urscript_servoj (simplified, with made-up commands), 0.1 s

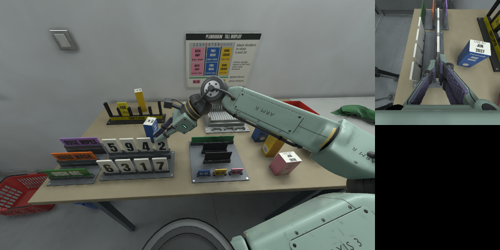R joints 80 107 -70 126 -31 62 -50, 559 103 126, -4 72 -69, 100 7 0, 5. Torso joints 595. Base. Camera 241 1 454, 76 1 -65, 1 -100 0
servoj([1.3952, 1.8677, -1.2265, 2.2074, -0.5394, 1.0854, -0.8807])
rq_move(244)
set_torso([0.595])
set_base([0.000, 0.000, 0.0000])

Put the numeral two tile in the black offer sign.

servoj([1.3937, 1.8743, -1.2090, 2.1960, -0.5270, 1.0983, -0.8732])
rq_move(255)
